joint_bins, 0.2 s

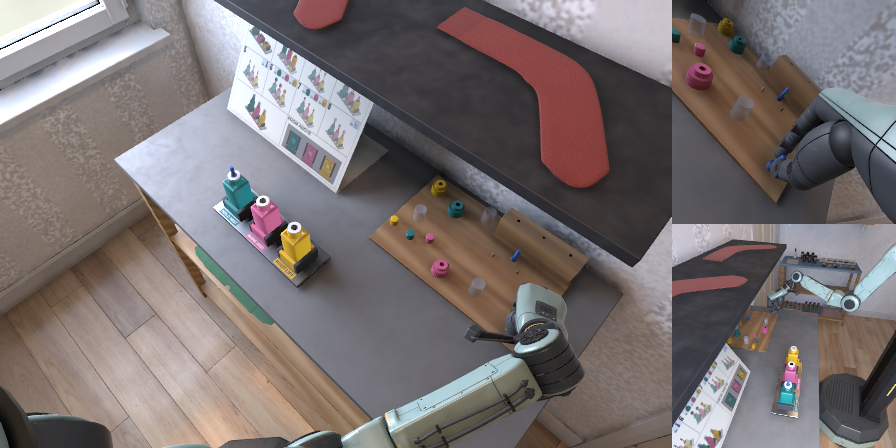R joints 10 18 87 26 -72 -39, 688 -2 48, 8 5 -100, 88 47 9, 0, tips 19 44 149, 22 67 151, 8 52 86, -13 49 76. Torso joints 694. Base. Camera 237 -91 888, 30 46 -83, 83 -56 -1

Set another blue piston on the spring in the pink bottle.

121 124 147 122 118 140 0 128 128 128 128 127 128 128 128 125 128 128 126 128 128 128 128
